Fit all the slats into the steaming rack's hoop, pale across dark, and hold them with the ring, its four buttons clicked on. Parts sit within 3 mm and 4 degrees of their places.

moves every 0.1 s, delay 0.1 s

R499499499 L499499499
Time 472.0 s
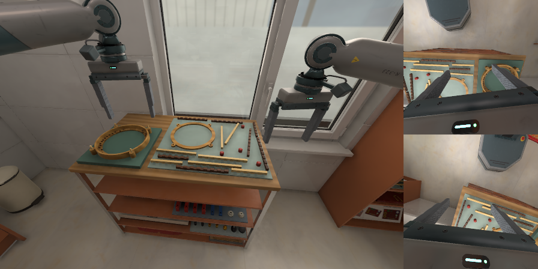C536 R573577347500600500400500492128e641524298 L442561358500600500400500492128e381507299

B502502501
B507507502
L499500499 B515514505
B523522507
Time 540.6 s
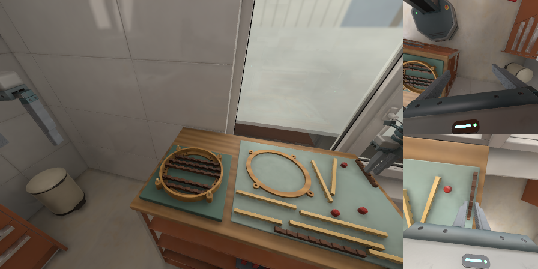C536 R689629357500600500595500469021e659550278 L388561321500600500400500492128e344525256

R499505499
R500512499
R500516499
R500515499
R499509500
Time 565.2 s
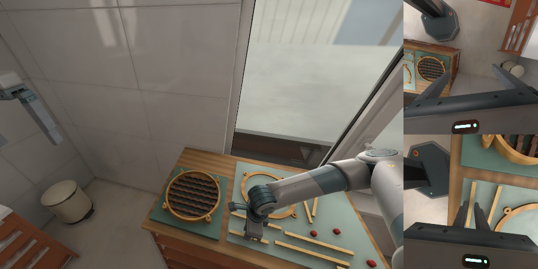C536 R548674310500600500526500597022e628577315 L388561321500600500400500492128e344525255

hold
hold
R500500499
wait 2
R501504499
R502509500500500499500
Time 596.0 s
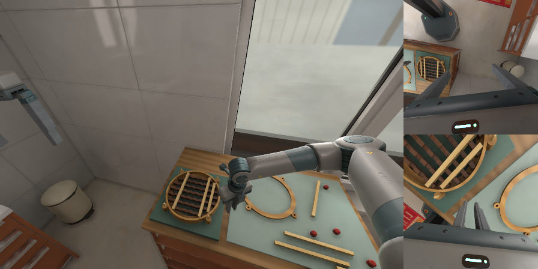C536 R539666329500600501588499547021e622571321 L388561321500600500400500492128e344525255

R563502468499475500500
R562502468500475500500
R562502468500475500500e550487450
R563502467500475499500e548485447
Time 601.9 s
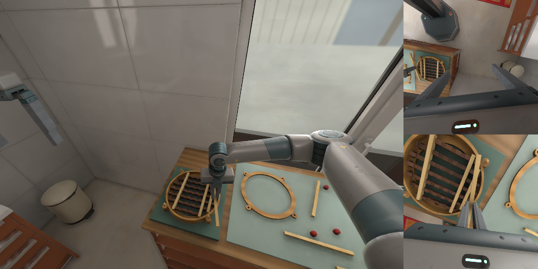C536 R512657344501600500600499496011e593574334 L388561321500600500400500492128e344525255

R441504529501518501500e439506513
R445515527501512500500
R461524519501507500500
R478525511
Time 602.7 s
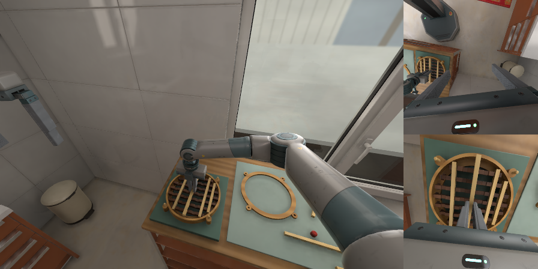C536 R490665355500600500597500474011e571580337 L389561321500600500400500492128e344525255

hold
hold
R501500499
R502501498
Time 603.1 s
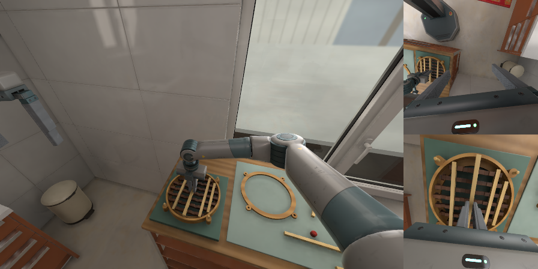C536 R490665355500600500597500475011e571580337 L388561321500600500400500492128e345525255

R502503498
R502504499
R501506499
R501506499
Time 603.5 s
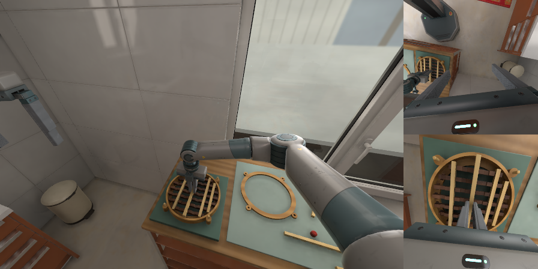C536 R490666355500600500597500475011e571581337 L388561321500600500400500492128e344525255

R501507499
R501507499
R501507499
R501506499
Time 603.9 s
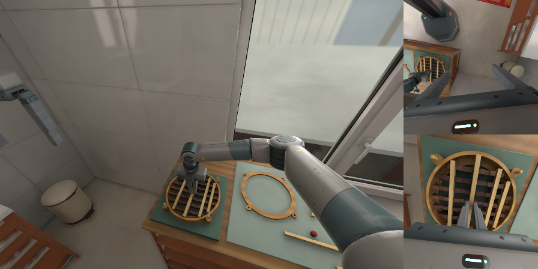C536 R490669355500600500597500475011e571582336 L388561321500600500400500492128e344525255

R501504499
R501502499
hold
hold
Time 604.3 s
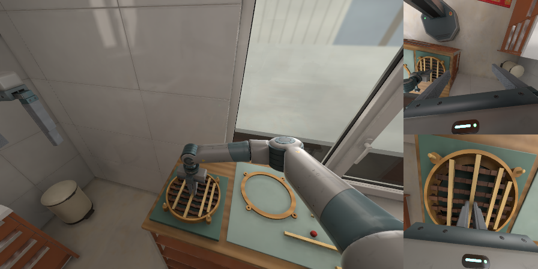C536 R490671355500600500597500475011e571583336 L388561321500600500400500492128e344525255

hold
hold
hold
R502499499
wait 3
R501499499500500500510
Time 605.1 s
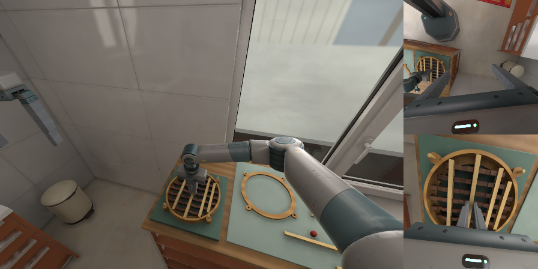C536 R490671355500600500597500475016e571583336 L388561321500600500400500492128e344525255

hold
hold
R502491499
R505480497
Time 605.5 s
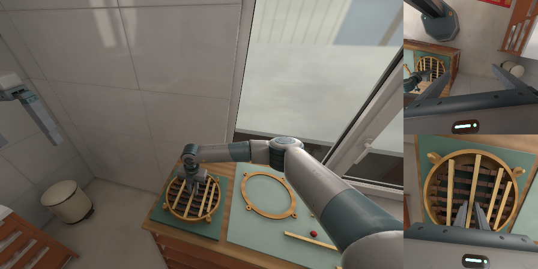C536 R490670355500600500597500475021e571583336 L388561321500600500400500492128e345525255

R521476491500498500500
R542480483500494500500
R559490476500489500500
R567496473500484500500
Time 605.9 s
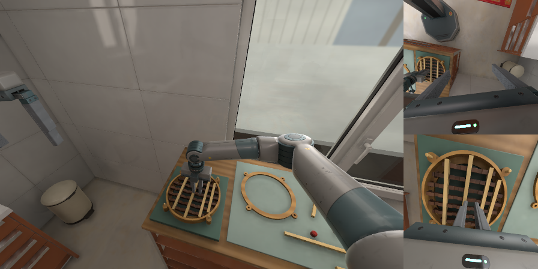C536 R503664350500600500598500482021e583579336 L389561321501600500400500492128e345525255

R568500472500479500500e565492483
R567501472499476500500e561490481
R566502472499475500500e560488478
R565502473499474500500
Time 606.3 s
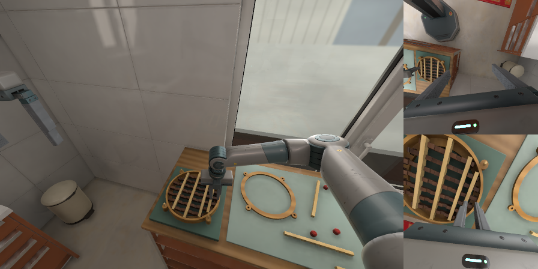C536 R524664342500600500600500508021e604576330 L388561321500600500400500492128e344525255

R565503473500474500500
R565503473500474499500
R565503473500474499500
R565502473499474499500
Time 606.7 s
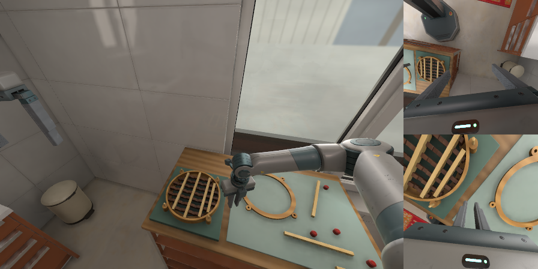C536 R542665335500600501594500533021e623573320 L388561321500600500400500492128e344525255

R565502473499474500500e553486458
R565502473499474500500e551485455
R565502473500474500500e548485452
R564502473500474500500
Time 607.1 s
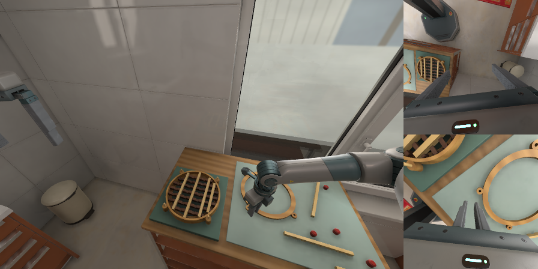C536 R563666327500600500581500559021e640569305 L388561321500600500400500492128e344525255

R564502473500474500500
R564502473500474500500
R565502473500474499500
R565502473500474499500
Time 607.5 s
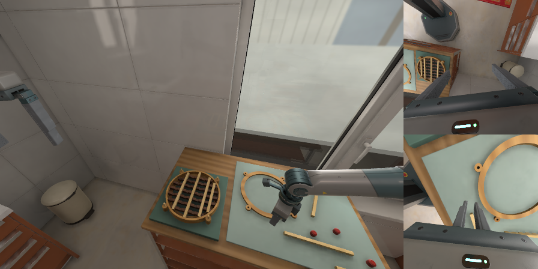C536 R587667318500600500558500582021e655565286 L388561321500600500400500492128e344525255

R566502473500475499500
R567503472499476500500
R568504472500480500500
R567507472500484500500
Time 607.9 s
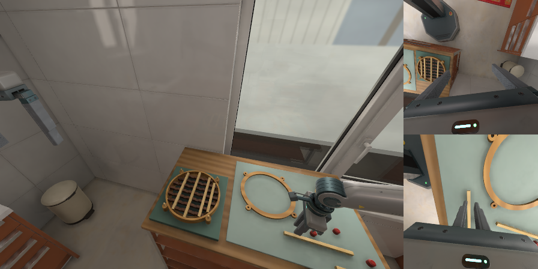C536 R605668311500600500537500593021e664561263 L388561321500600500400500492128e344525256

R554512477500490499500
R537516484500494499500
R519515491
hold
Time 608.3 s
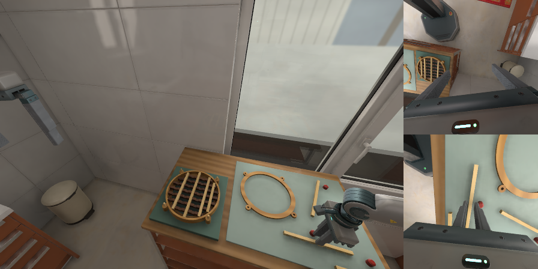C536 R619673305500600500529500596021e667560251 L388561321500600500400500492128e344525256

hold
hold
hold
hold
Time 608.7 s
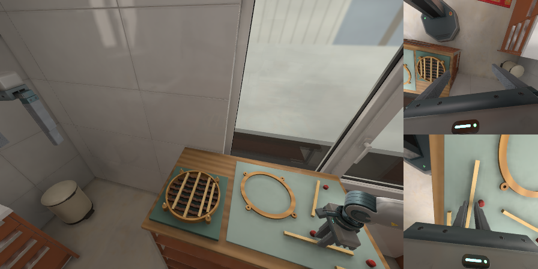C536 R620674305500600500528500596021e667560251 L388561321500600500400500492128e344525256

hold
hold
R499500499
hold
hold
R499499499
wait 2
R499504500
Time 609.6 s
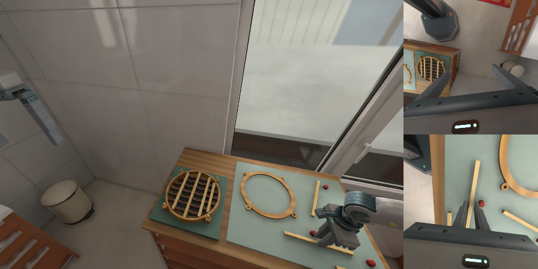C536 R620674305500600500529500596021e667560251 L388561321500600500400500492128e344525256

R499508500
R499511499
R500510500
R500507499
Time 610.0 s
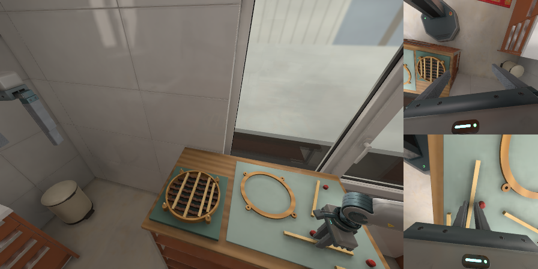C536 R620677305500600500528500596021e667561253 L388561321500600500400500492128e344525256

hold
hold
hold
R500499499500500500479
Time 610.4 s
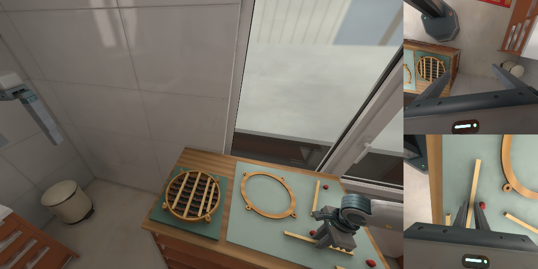C536 R620678305500600500528500596021e667561254 L388561321500600500400500492128e344525256

hold
hold
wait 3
R499488500
R496477501
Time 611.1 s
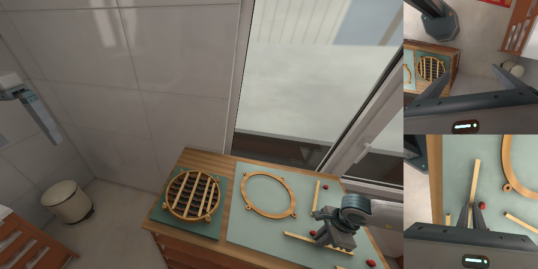C536 R620678305500600500528500596011e667561254 L388561321500600500400500492128e344525256

R479472508500502500500
R460475516500505500500e495499531
R444481523500510500500e487502555
R438486526500515500500e482503565
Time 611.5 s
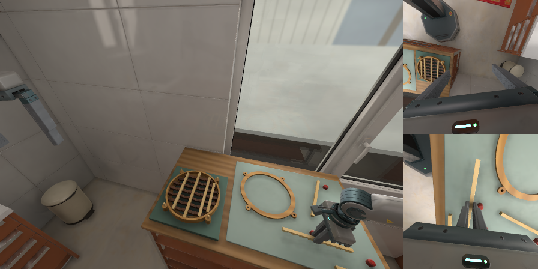C536 R610670309500600500533500594011e665561260 L388561321500600500400500492128e344525256

R438489525500519500500e478505566
R440490523500522501500
R442491522500524501500
R443491521500525501500
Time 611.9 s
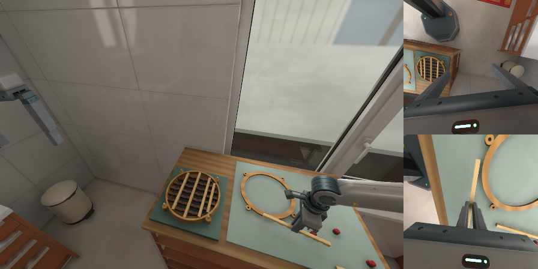C536 R591667317500600500554500584011e658563280 L388561321500600500400500492128e344525255

R443492522501525500500
R443492523501525500500
R443492523500525500500e460508555
R444491522500525501500e457506552
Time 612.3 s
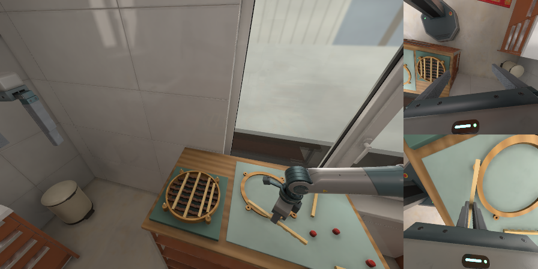C536 R575665323501600500573500569011e647566298 L388561321500600500400500492128e344525255

R444491522500525501500
R444491522500525501500
R444491522501525500500
R444491522501525500500
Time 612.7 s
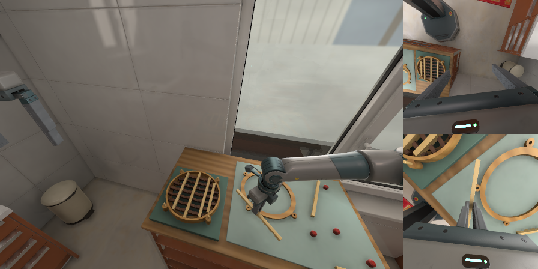C536 R556662330500600499589500546011e633568313 L388561321500600500400500492128e344525255

R444491522501525500500e450506538
R445492522500525501500e449504535
R445492522500524501500
R445491522500524501500
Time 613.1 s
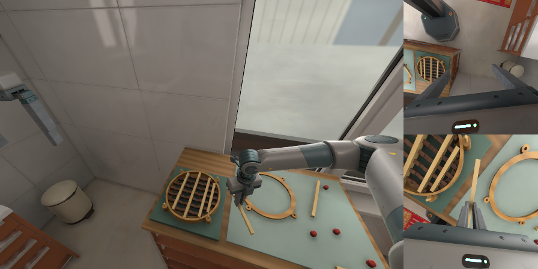C536 R539659338500600500598500520011e617570324 L388561321500600500400500492128e344525255

R444491522500525500500
R443491522500525500500
R440492524501523500500
R439495525501520501500
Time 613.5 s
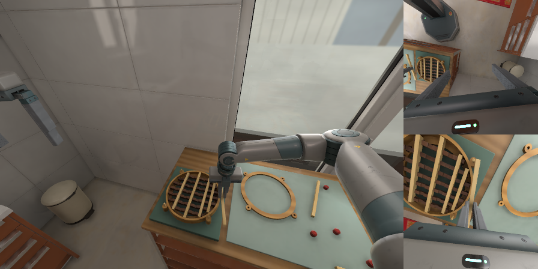C536 R520657345500600499600500492011e600571332 L388561321500600500400500492128e344525255

R441505524501515501500e440508517
R447517522501510501500
R463524515
R479525508
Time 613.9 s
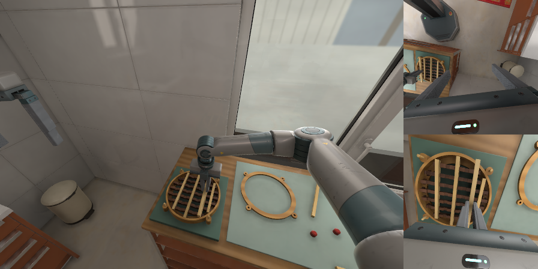C536 R502659353500600499597500476011e582575337 L388561321500600500400500492128e345525255

R493517503
R499509500
hold
R501501499500500500500
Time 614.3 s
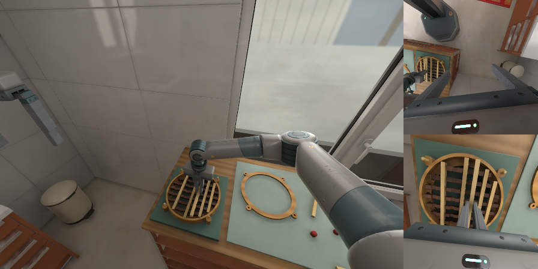C536 R498665354499600500597500475011e579578336 L389561321500600500400500492128e344525255

hold
R501499499
hold
hold
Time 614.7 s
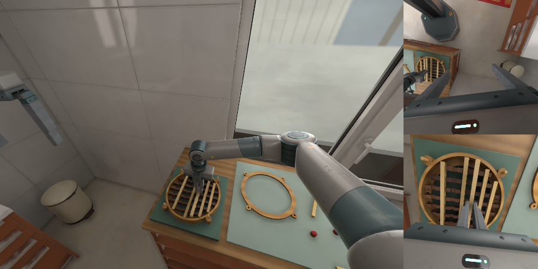C536 R498665354500600500597500475011e579578336 L388561321500600500400500492128e344525255

R502498499
hold
R502499499
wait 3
R501501499
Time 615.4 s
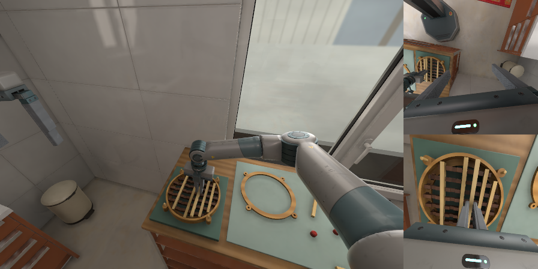C536 R498665354500600500597500475011e580578336 L388561321500600500400500492128e344525255

R501503499
R501505499500500499500
R501506499
R501507499
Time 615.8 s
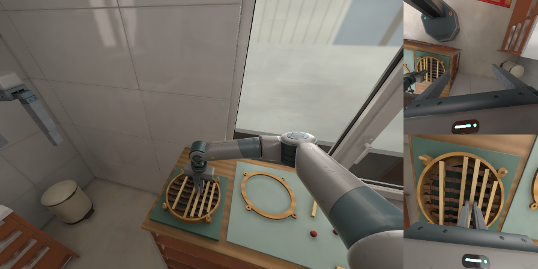C536 R498667354500600500597499475011e579579336 L388561321500600500400500492128e344525255

R501507499
R501507499
R502506499
R502506499
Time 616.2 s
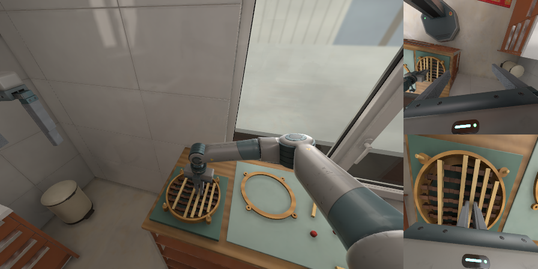C536 R498669354501600500597499475011e578580336 L388561321500600500400500492128e344525255

R501505499
hold
hold
hold
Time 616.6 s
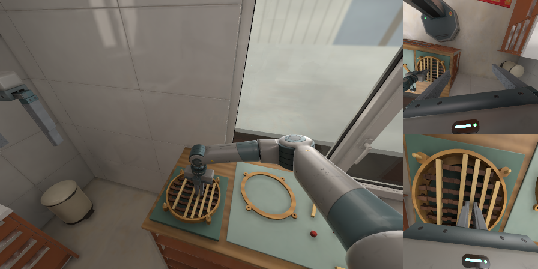C536 R498671354501600500597499475011e578581336 L388561321500600500400500492128e344525255

R501499499500500501510
hold
hold
R502491499500500500500
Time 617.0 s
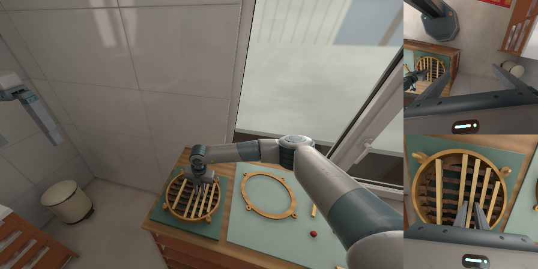C536 R498671354500600500597500475021e579581336 L388561321500600500400500492128e344525255

R504481499
R519477499500501500500
R540480499
R559488499500502500500
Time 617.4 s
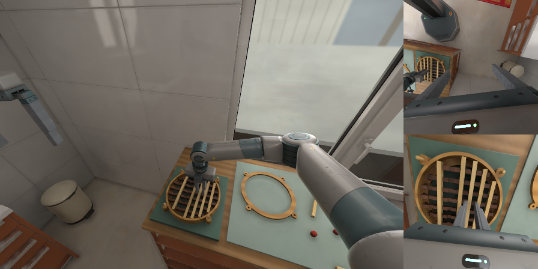C536 R503665354500600500597500474021e584578336 L389561321501600500400500492128e345525255

R569495498500503500500e560491484
R573499498500504500500e561492480
R573501498500505500500e559493477
R573502498500506500500e557494474
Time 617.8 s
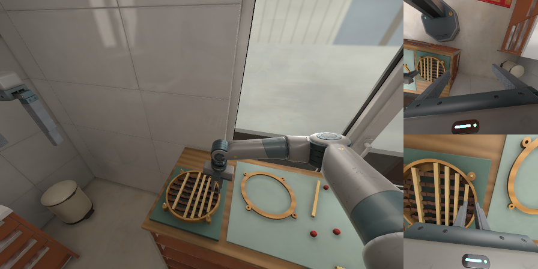C536 R528664354500600500595500470021e604575330 L388561321500600500400500492128e344525255

R572502498500507500500e556494471
R572502498500507500500e553495469
R573502498499507500500e551494467
R573502498499506500500e548493466
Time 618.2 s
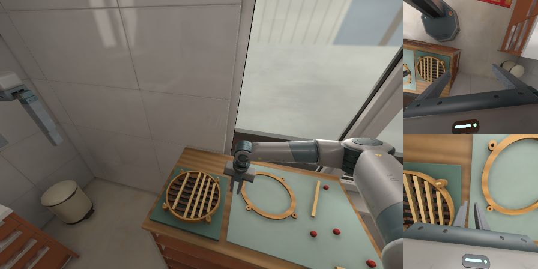C536 R548665354500600500593500463021e622573320 L388561321500600500400500492128e344525255

R573502498500506500500
R573502499500506499500
R573502498500506499500
R573502498500507499500
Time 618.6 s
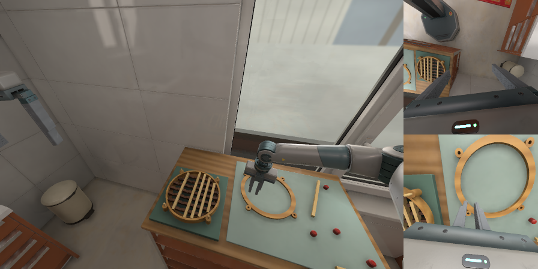C536 R571666354500600499590500457021e637570308 L388561321500600500400500492128e344525255

R573502498500507500500e533493463
R573502498500507500500e530491464
R573502498500506500500
R572502498501506499500
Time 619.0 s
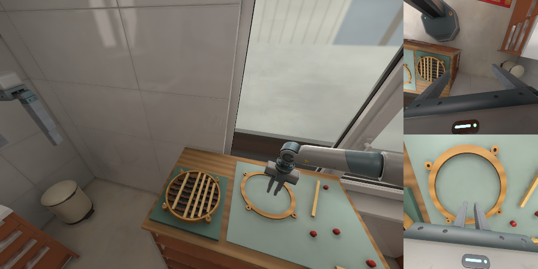C536 R594667354500600499587500450021e648568296 L388561321500600500400500492128e344525255

R572502498501506499500
R572502499501506499500
R572501499500506500500
R572501498500506500500
